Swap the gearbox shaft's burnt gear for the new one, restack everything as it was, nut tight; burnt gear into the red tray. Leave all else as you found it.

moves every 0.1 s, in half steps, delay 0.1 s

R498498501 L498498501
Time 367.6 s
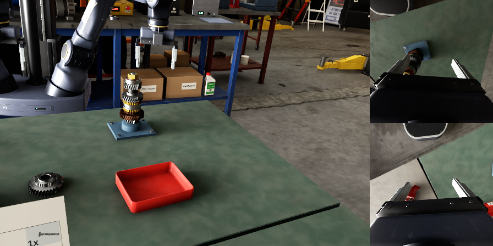C526 R365589508500600500599500515110e303526555 L481586539500600500599500515110e429526599

R498490501
R497478502
R497458502
R498436501
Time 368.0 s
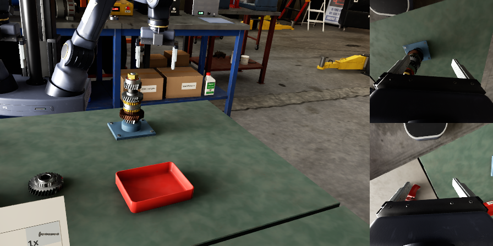C526 R365584508500600500599500515110e303526556 L481586539500600500599500515110e430526598

R499436503
R498454504
R497474502
hold
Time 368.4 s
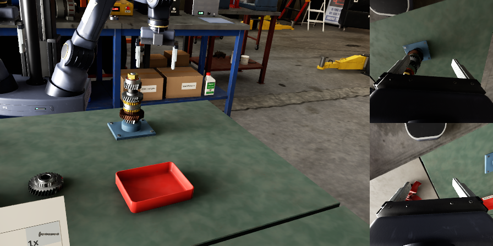C526 R365574508500600500599500515110e304526556 L481586539500600500599500515110e430526598

R498496501
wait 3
R497500502
R495500503
R495498503
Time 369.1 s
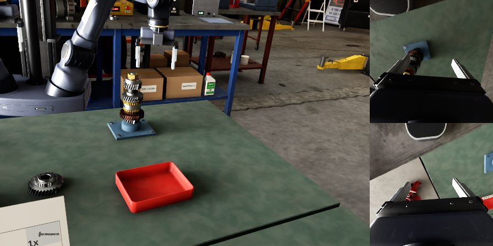C526 R365574508500600500599500515110e304526556 L481586539500600500599500515110e430526598

hold
hold
hold
B501503502
B503512508
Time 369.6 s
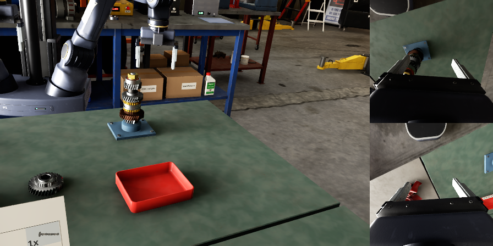C526 R365574508500600500599500515110e304526556 L481586539500600500599500515110e430526599

B506524515
B509536522
L504502502 B511545529
B512553534
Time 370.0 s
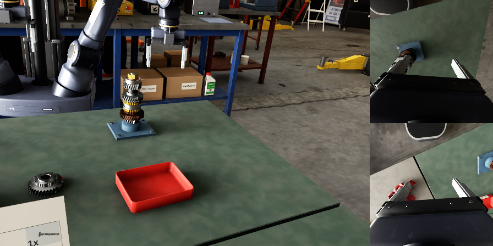C526 R381574508500600500598500520110e322526553 L496586545500600500598500520110e445526603

B513560538
B514564541
B515563541
B515562540
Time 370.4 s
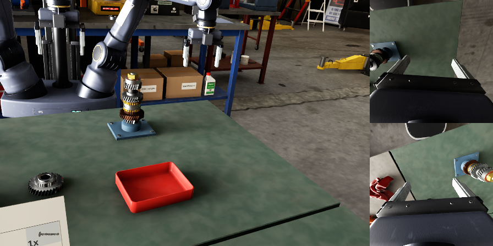C526 R421574513500600500595500531110e357526550 L530586562500600500595500531110e473526614

B514560539
B512553535
B510546529
B509537524
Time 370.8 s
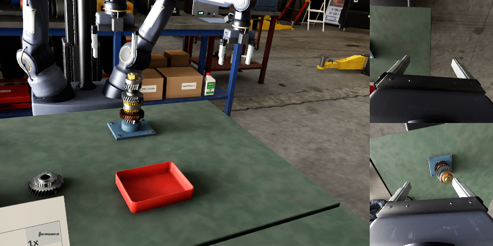C526 R453574520499600500591501540110e381526550 L557586580499600500591500540110e491526624

B506525517
B503513509
hold
hold
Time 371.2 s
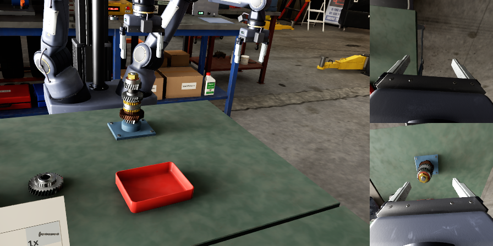C526 R470574525500600500589500545110e397526552 L570586591500600500589500545110e503526631

hold
hold
hold
hold
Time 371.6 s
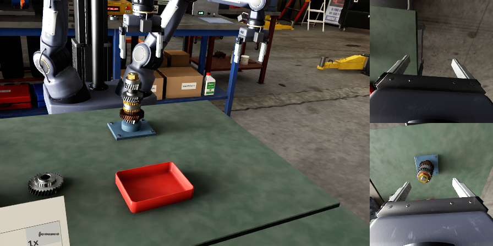C526 R470574525500600500589500545110e397526552 L570586591500600500589500545110e503526631

hold
R483504496504510502500 L479496490500510500500
R467510490509522503495 L462494477500520500460
R448516481517538504500 L448490467500528500460
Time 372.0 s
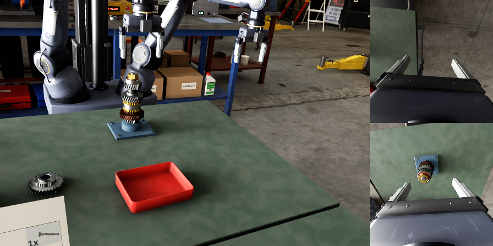C526 R468575524499600502591500541110e395526551 L568586589500600500591500541110e502525632

R432522475522552505500 L440488462499532498460
R425526472527556504500 L429488455499538498500
R425526472527558502500 L420488449500544500500
R428526473526558500500 L416488447501546502460
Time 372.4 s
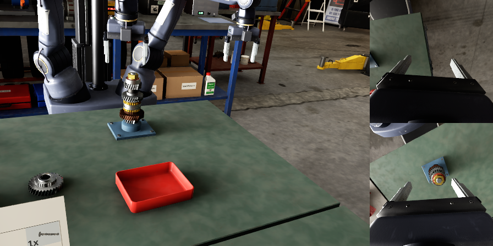C526 R454580519500598519600499505105e386525548 L555584580500600500599500516089e497523635

R428526473527560497500 L415486445500546500468
R431524470526558493500 L416486447500544500500
R433524469524556489500 L417488449500544500500
R433524469523556488500 L419490447500546500500
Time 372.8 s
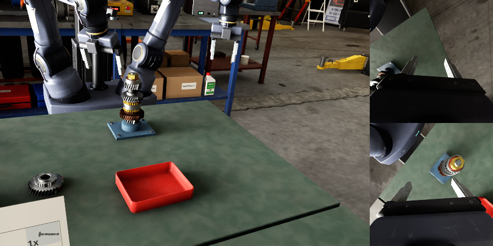C526 R440586512515592535592499461105e374525548 L537581568501600500598500482056e495522635

R432524468522558486500 L417490449498546501500
R435522466521558484500 L420488449498544501500
R434524464519558481500 L419488447500544500500
R434524464515558479500 L419490447500544500500
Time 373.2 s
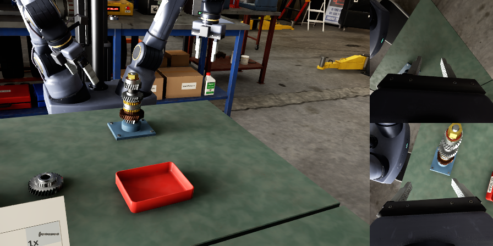C526 R426591505541583538567500426105e363524550 L520579557501600500587499451049e496522631

R435522461514558477500 L420490449500544500500
R434522459511558476500 L420490449500544500500
R436522460509556477500 L423490450498544501500
R449516469505544482500 L423492450499544503500
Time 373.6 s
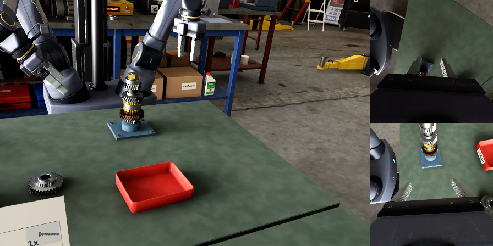C526 R412596496568570521530500405105e356524554 L503577545501600500566499425049e497523622

R465510479501530487500 L424492451501542502500
R484504489500514493500 L424492451500542500500
L424492451498542501500
L427494452498542501500
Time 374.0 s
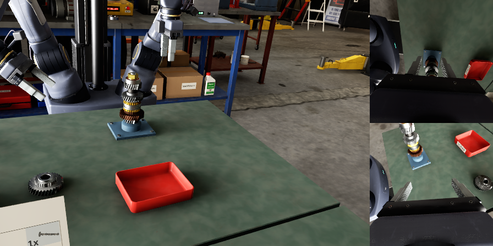C526 R405598492576564509511500401105e354524556 L486576534500600500539500408049e496525610

L428496454500542500500
L426496455500542500500
L429498455498538501500
L441506464498532501500
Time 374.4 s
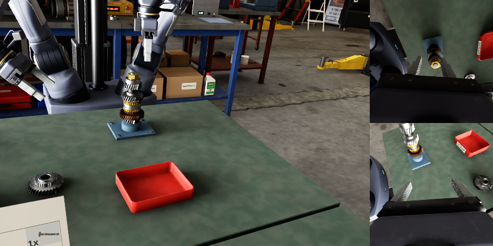C526 R405598492576564509512500401105e354524556 L470575524500600500509500400049e492528596

L457512473500524500500
L476510485500514500500
L493506497
hold
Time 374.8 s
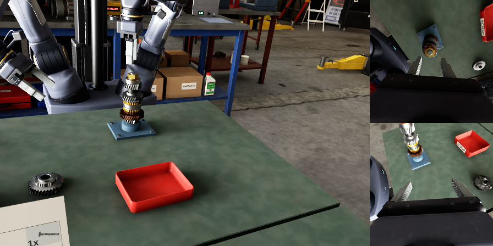C526 R405598492576564509512500401105e354524556 L463577518500600501494501400049e490530591

hold
hold
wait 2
R502498503
R505498504 L502498506
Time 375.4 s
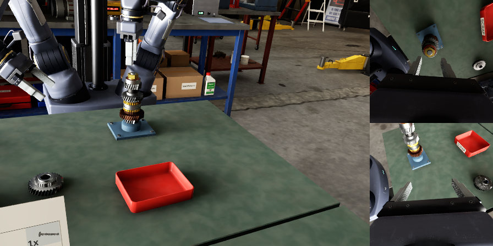C526 R405598492576564509512500401105e354524556 L463577518500600500494500400049e490530591

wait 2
L501498502
hold
L502504503
L503518505
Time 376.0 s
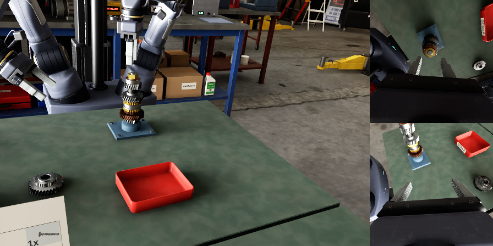C526 R406598492576564509512500401105e354524556 L463577519500600500494500400049e490530591

L507532507498498501500
L507546507
L504546507500498500500
L502536503
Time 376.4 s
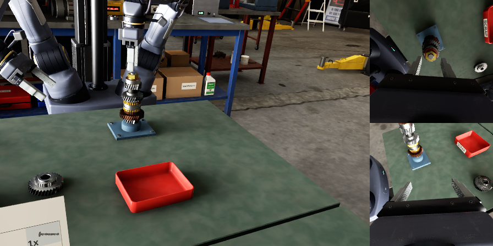C526 R406598492576564509512500401105e354524556 L464585520500600500495500400049e492530593

L501522502
hold
hold
L499498503500500500460
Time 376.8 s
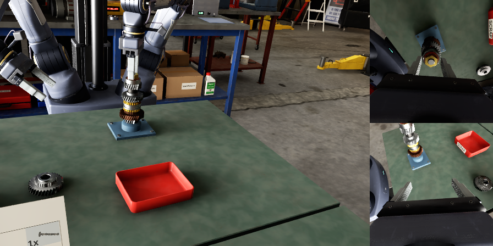C526 R406598492576564509512500401105e354524556 L464589520500600500496500400049e493530593

L499498503500500500460
L499498503500500500460
hold
L501500502498500501460
L501500502498500501467
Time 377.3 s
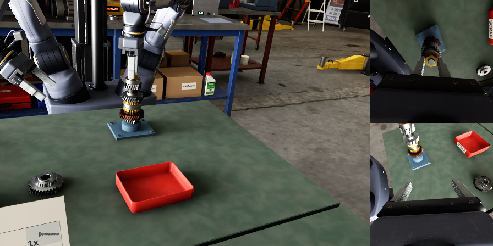C526 R406598492576564509512500401105e354524556 L464589520500600500496500400029e493530593

hold
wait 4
L501500502499452498500
L501500502499406498500
L501500502500388500500
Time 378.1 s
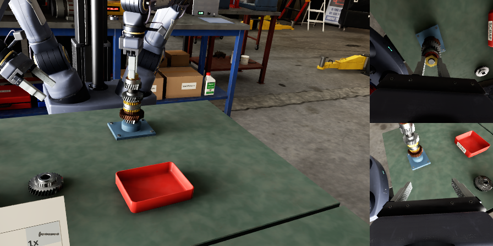C526 R406598492576564509512500401105e354524556 L464589520500600500518500402029e491529594

L501500502500386500500
L501500502500384500500
L501500502500386500500
L501500502500386500500
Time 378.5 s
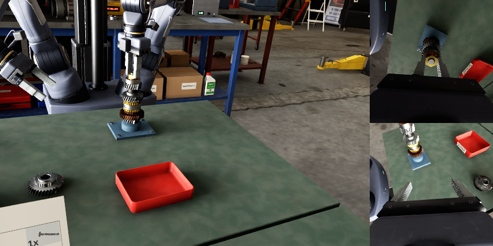C526 R406598492576564509512500401105e354524556 L464589520500600500585500447029e487527595

L501500502500384500500
L501500502500386500500e487496501
L501500502500386500500
L501500502500388500500
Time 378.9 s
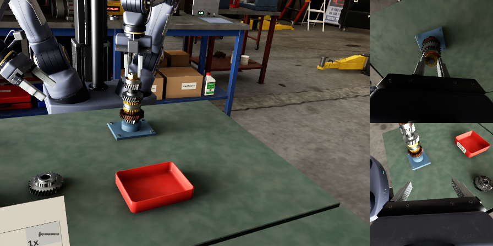C526 R406598492576564509512500401105e354524556 L464589520500600500596500529029e483526596

L501500502500388500500
L499500503500386500500
L499500503500388500500
L499500503500388500500
